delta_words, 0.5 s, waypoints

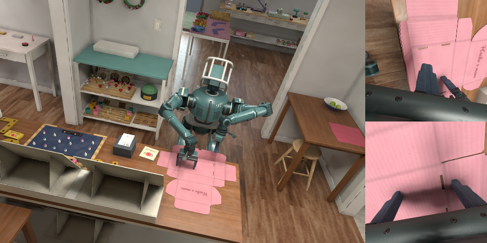R 210 1218 1169, 0 100 -1, -99 0 14, 100. L 394 1125 1240, -8 95 -30, -41 -31 -86, 0. Base. Camera 1233, 9 59 80, 99 -16 0

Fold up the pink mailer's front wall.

R right 1 down 13 away 1 tipaway 1 open 1 L right 58 down 16 near 102 tipaway 10 cw 45 tipright 12 open 1 B500500500
